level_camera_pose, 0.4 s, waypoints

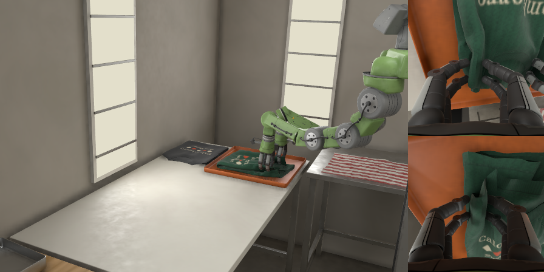R 423 743 2139, -3 100 6, -51 4 -86, 24, tips 19 -18 146, 18 22 146, -18 22 146, -18 -19 146. L 335 724 1981, 2 98 18, 43 -17 89, 22, tips 19 18 147, 18 -19 147, -18 -20 146, -18 20 146. Base. Camera 779, 1 28 96, 100 -3 0
R606686785497600506449504414024t500500500i500500500m500500500r500500500 L584681745502598518543483589022t500500500i500500500m500500500r500500500 B500500500

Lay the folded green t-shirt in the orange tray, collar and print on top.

R606686785498600506449504414010t500508500i500494500m500494500r500508500 L584681745502598518543483589007t500492500i500508500m500508500r500492500
